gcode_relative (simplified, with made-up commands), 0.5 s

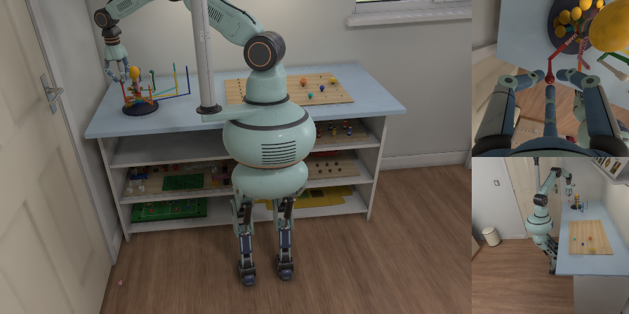R 307 555 969, 0 0 -100, -13 -99 0, 23, tips 0 -20 146, 17 10 146, -17 10 147. Base. Camera -1275 254 1536, 84 -9 -54, -14 -99 -5

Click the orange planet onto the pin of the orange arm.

G91 G1 X5.7 Y-36.4 Z23.8 A0.0 B0.0 C0.0 S47.1
M100 (thumb) 0.0 -10.7 1.0
M100 (index) 10.0 6.0 0.1
M100 (middle) -9.8 6.0 0.0
